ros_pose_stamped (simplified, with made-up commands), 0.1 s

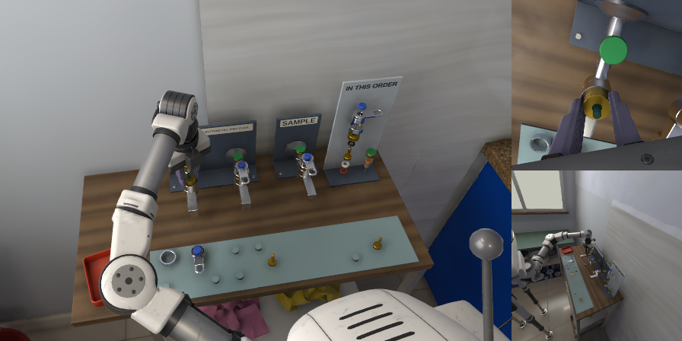R 790 70 107, 1 0 -100, 33 -94 1, 27. Base. Camera 116 164 924, 60 -24 -76, -34 -94 3
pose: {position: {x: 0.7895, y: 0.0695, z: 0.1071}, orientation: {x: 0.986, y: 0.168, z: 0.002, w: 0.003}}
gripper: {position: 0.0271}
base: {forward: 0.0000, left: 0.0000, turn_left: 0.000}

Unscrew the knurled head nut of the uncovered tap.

pose: {position: {x: 0.7896, y: 0.0686, z: 0.1091}, orientation: {x: 0.912, y: 0.409, z: -0.002, w: 0.006}}
gripper: {position: 0.0000}
